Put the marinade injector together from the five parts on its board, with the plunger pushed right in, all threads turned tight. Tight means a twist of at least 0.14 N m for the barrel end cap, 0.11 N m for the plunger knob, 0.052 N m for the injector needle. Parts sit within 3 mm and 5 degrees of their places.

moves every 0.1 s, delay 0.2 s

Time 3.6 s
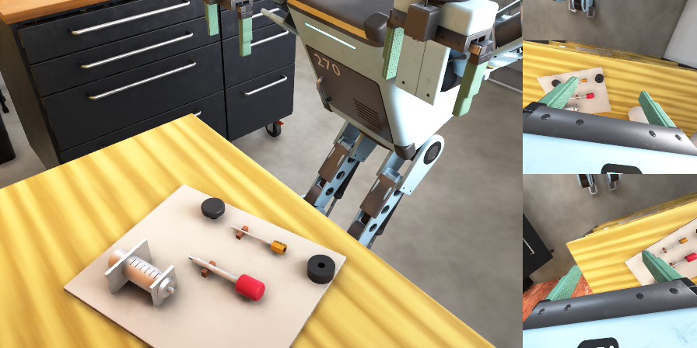C540 R484597468500600500556500417110e467557542 L555581388501600500557500418110e623551414

hold
B502501494
B506502479
B511504461
B514506449
B515506446
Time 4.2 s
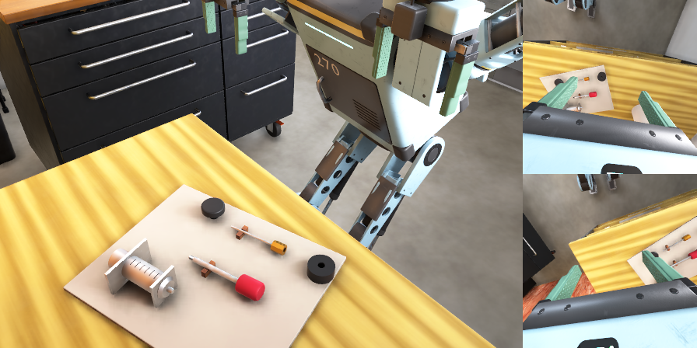C540 R481597471500600500553501415110e467557543 L549580388500600500553500415110e619551411

B513505453
B509504467
B504502486
hold
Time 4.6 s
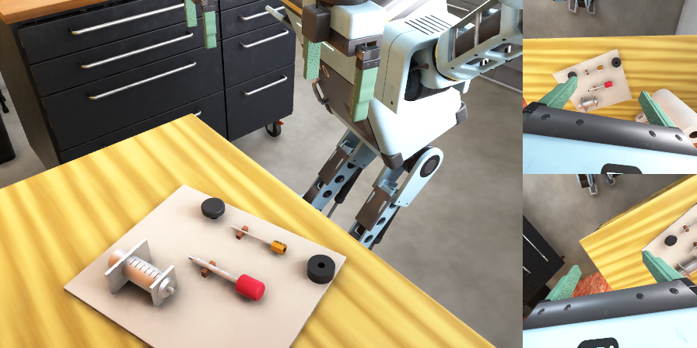C540 R468597480500600500539500408110e466557554 L523581388501600500540500408110e597551401

hold
hold
hold
hold
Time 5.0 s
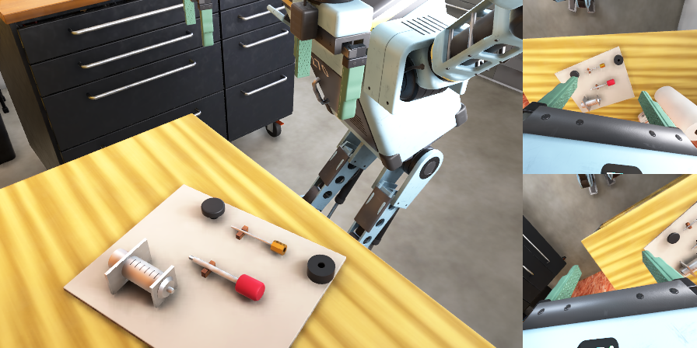C540 R468597481500600500538500408110e466557556 L522581388501600500539500408110e593551399

hold
hold
L496504499500502500460
L489510497501505501460
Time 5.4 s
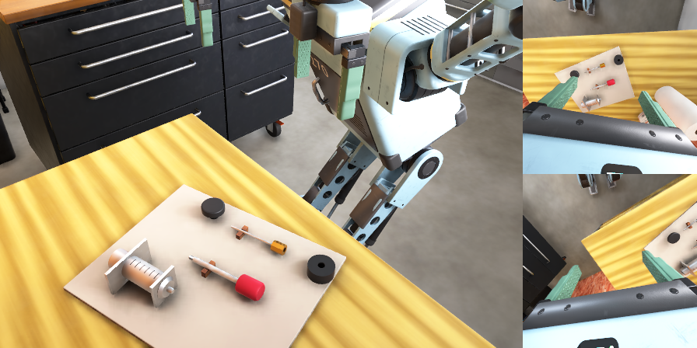C540 R468597481500600500538500408110e466557556 L521581388501600500539500408110e593551399

L479519494501508502460
L470527492501512503466
L463534490501515504500
L459539489502517505500
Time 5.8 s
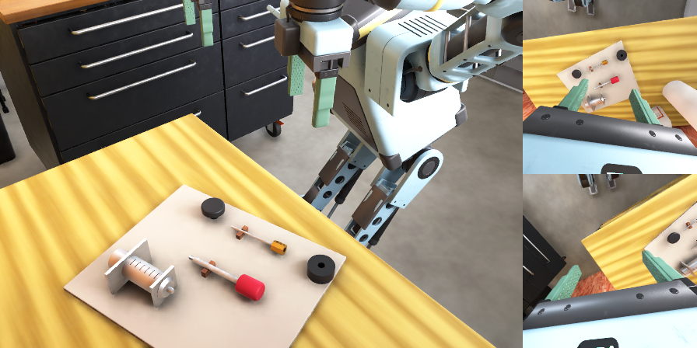C540 R468597481500600500538500408110e466557556 L515587386499600501530501405067e590552397

L457541489501518505500
L456540488501518506500
L456540489501518506500
L456540489500518506500
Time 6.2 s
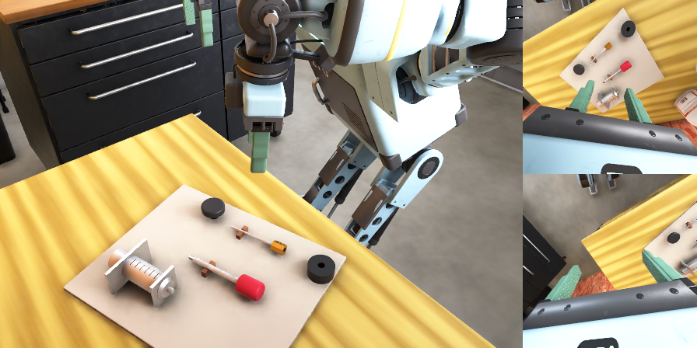C540 R468597481500600501538501408110e466557556 L497604382493600505504505400055e578557392

L456540489499519507500
L456540488499518507500
L457540488499518507500
L457539489499518506500
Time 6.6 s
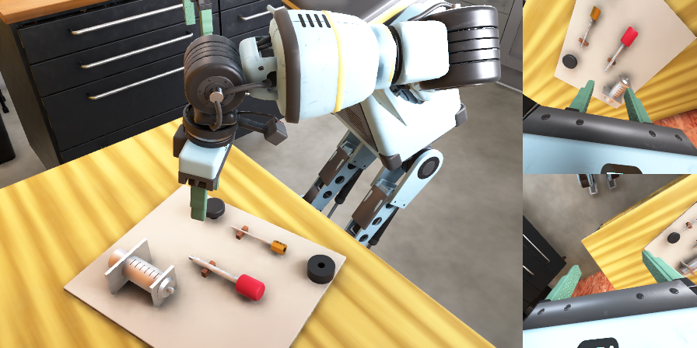C540 R468597481500600500538500408110e466557556 L478622377486599508475505403055e563565389

L461536490499516506500
L466531492499513506500
L476521494499509504500e479522502
L486512496499506503500e488516500
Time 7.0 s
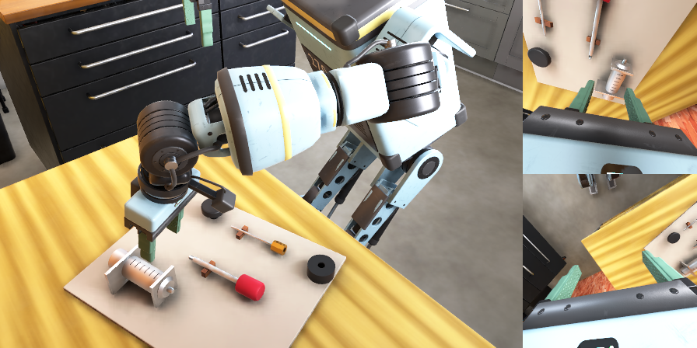C540 R468597481500600500538500408110e466557556 L460638372481597512452501412055e546576388

L494505498
hold
L499499500
hold
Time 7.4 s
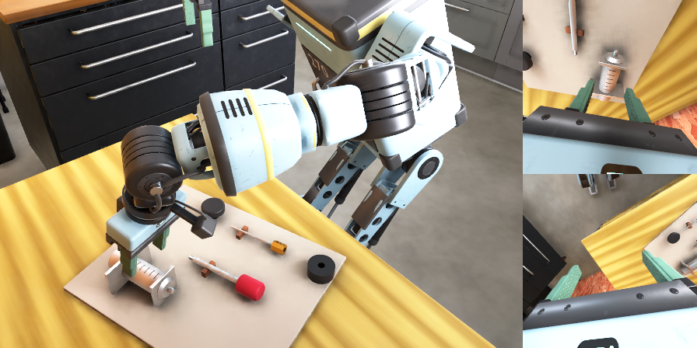C540 R468597481500600500538500408110e466558556 L455643371478597513445498416055e539583389

L500501500
L500503500
L499506501
L498511502
L497516502
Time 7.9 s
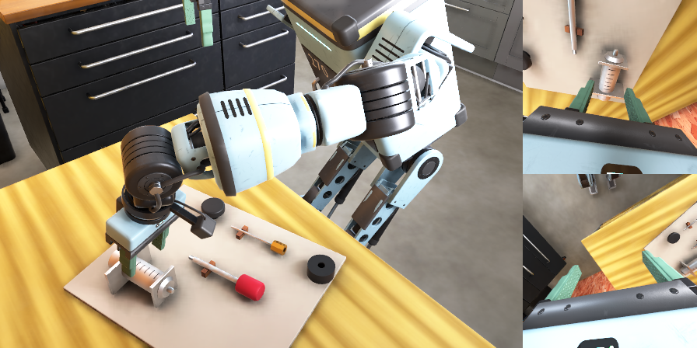C540 R468597481500600500538500408110e466558556 L455644371478597512445498416055e539583389

L497520502
L497521503
L496519503
L496518502
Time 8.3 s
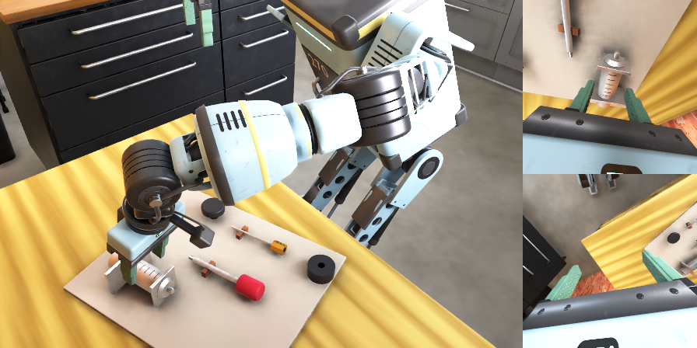C540 R468597481500600500538500408110e466558556 L454650371478597512445498416055e538586389

L496515501
L498513502
L498508502
L499505501
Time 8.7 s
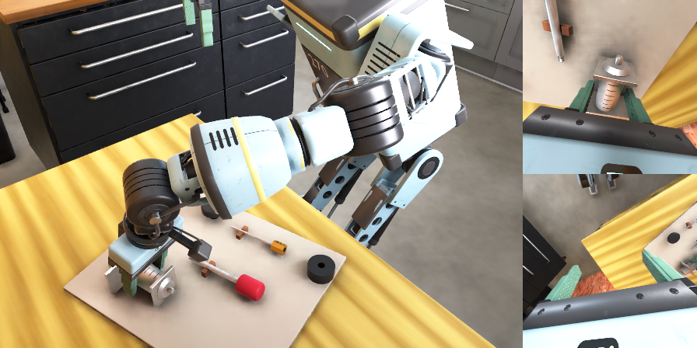C540 R468597481500600500538500408110e466558556 L452658372478597512445498416055e536589389

L499502500
hold
L500500500
hold
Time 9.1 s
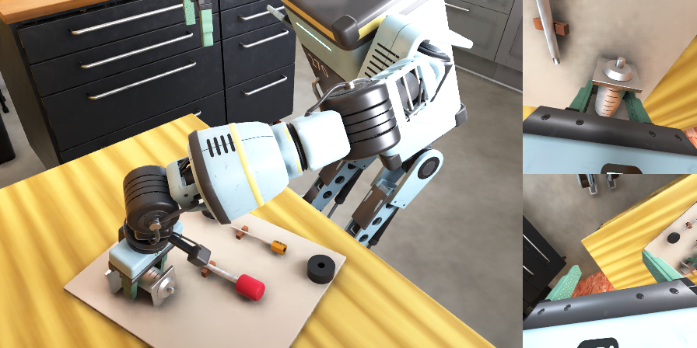C540 R468597481500600500538500408110e466558556 L451661373478597512445498416055e535591389

R500500500500500500460 L500500500500500500460
R500500500500500500460 L500500500500500500460
R500500500500500500464 L500500500500500500460
L500500500500500500461
hold
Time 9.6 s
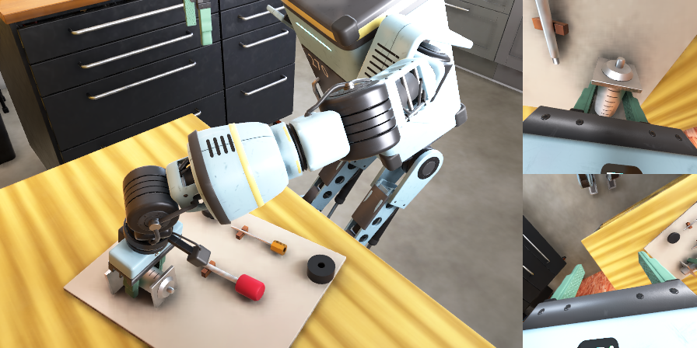C540 R468597481500600500538500408090e466558556 L451661373478597512445498416039e535591389

hold
L500499500
L500496500
L500490500
R500501497499500500500 L501481503501501501500
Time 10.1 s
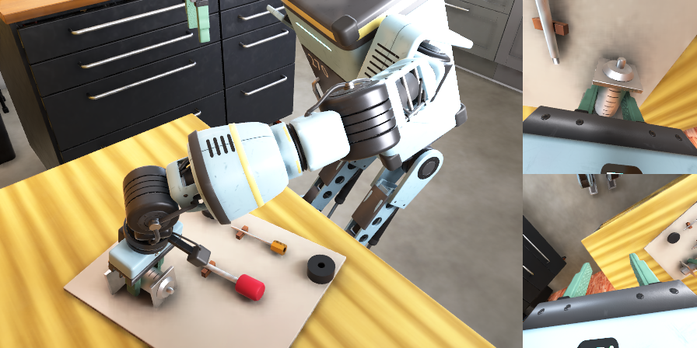C540 R468597481500600500538500408069e466558556 L452661373478597512445498416038e535591389

R499502493496500499500 L502475508503503502500
R496505481491500496500 L505470519507507504500
R493509468485500493500 L507469531511512507500
R491514454478500491500 L510470544516517511500
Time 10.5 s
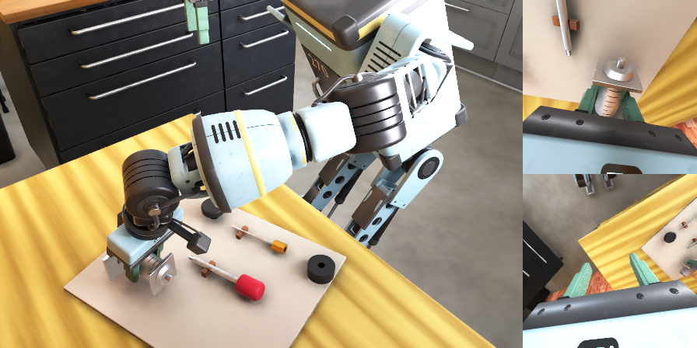C540 R468598478501600496538496408069e466558556 L452652376477596516442500418038e537588389

R488515444473500490500e483530494 L513472554520520514500
R487515440471499489500e483536491 L515471559521521517500
R488514440470500489500e484540489 L515471559521521519500
R489515445473500490500 L514475551519518518500
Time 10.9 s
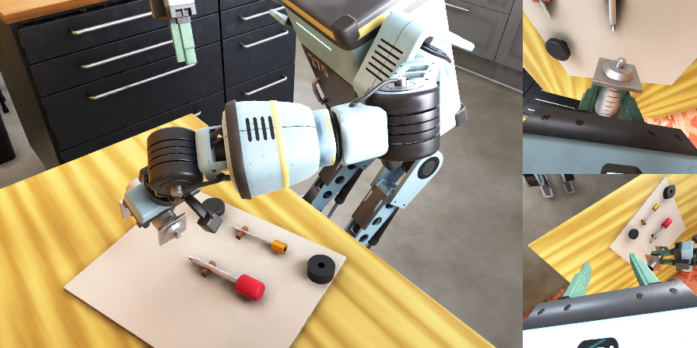C540 R463604457515592463536460415069e460569553 L457640396469583546423506437038e548587383

R492513452478500492500 L511479541515513515500
R497512464485500495500 L508486528510508510500
R500511475491500498500 L504492516506505506500
R502508486496500499500 L502497507503502503500
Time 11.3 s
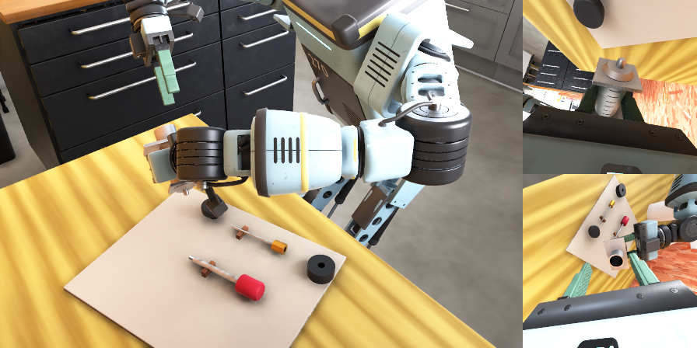C540 R459611435526570434528429436069e454586547 L462630417465560572409498458038e558593379

R502505493
hold
R500501500 L500499500
hold
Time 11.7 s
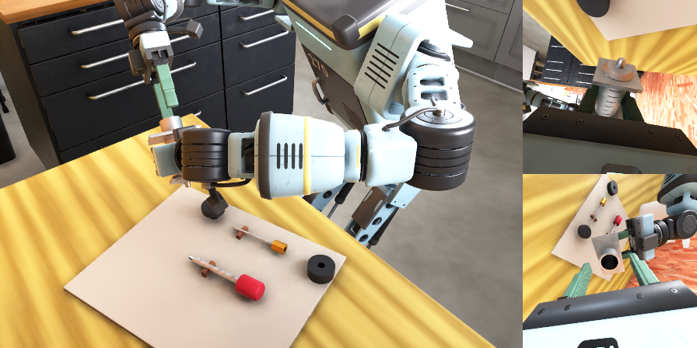C540 R459614429527566430527425440069e455591542 L463629419465556575408496460038e559594378

hold
R501501498
R501503496
R501507492
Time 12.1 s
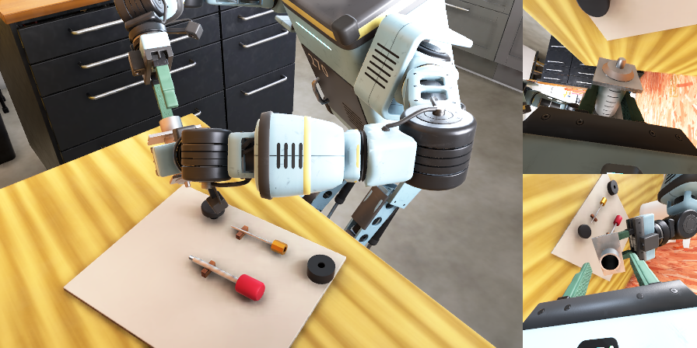C540 R459614429527566430527425440069e455591542 L463629419465556575408496460038e559594378

R501510489
R503512487
R504512487499500500500
R504511489
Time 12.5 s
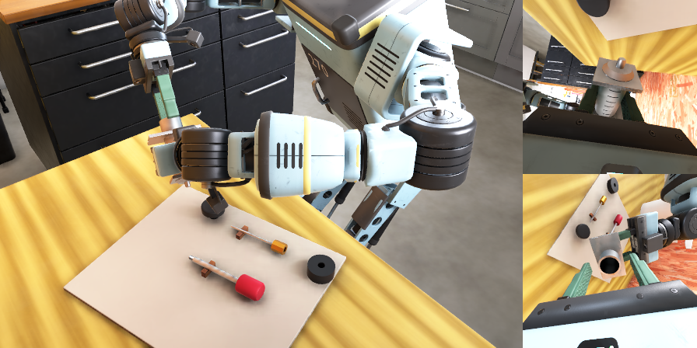C540 R460617425527566430527425439069e456593539 L463629419465556575408496460038e559594378

R503509491
R503506494
R502504496
hold
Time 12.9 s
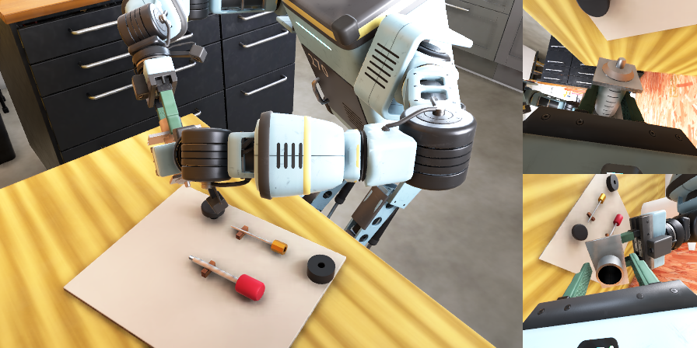C540 R461622420528566430527425440069e458596535 L463629419465556575408496460038e559594378

hold
hold
R500500500500500500460
R500500500500500500460
R500500500500500500460
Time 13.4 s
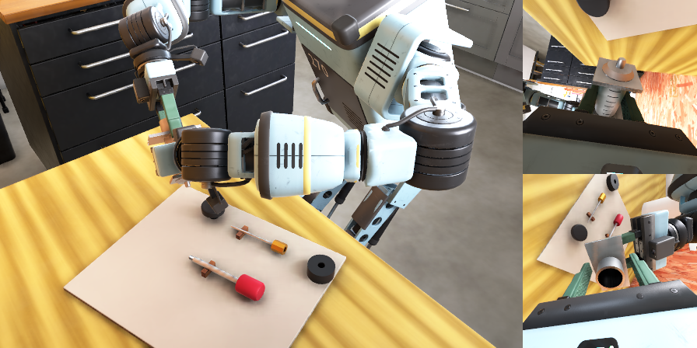C540 R462622420527566430527425440069e458596534 L463629419465556575408496460038e559594378

R500500501500500500460
R500500501500500500490
R500500500500500500490
R500500500500500500490
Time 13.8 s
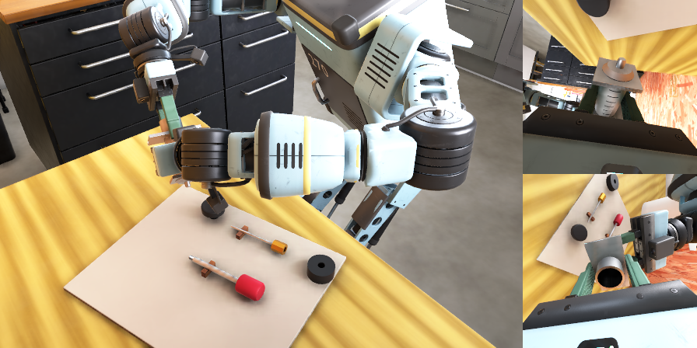C540 R462622420527566430527425440052e458596534 L463629419465556575408496460038e559594378

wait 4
L500499500501500500516
hold
L501501500
R500498500
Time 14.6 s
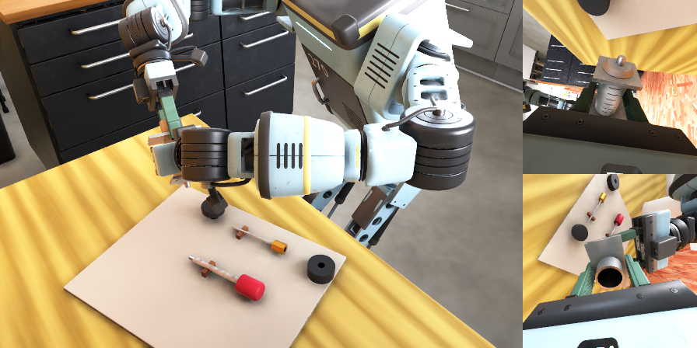C540 R462623420527566430527425440052e458596534 L463628419465555575408496460054e559594378

L501500499
L502498496
L504493491
L507489486
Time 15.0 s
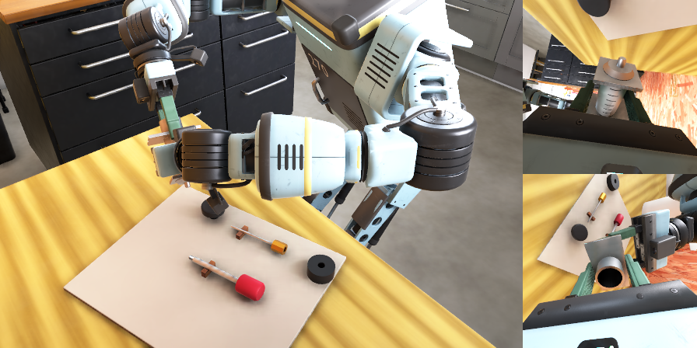C540 R461623420527566430527425440052e458596534 L463628419465555576408497460054e559595378

R501499500499499501500 L510486482499500499500
R503499501498498503500 L514485479497499497500
R506499501495495506500 L519487479494497493500
R511499502492490510500 L525491481491495488500
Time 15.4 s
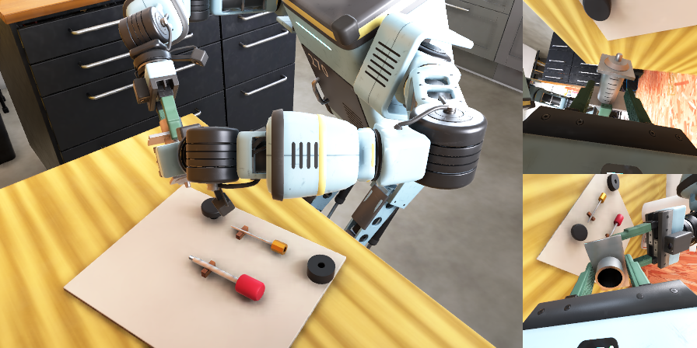C540 R462623420527566430529425441052e458596534 L467623412465557575408497460054e562593378

R515499503489487515500 L530498483487492484500
R518498503486485519500e493503513 L534506484483490481500
R520498503484484521500e493504513 L536514485481488480500
R520499503484484522500 L537521485480486481500
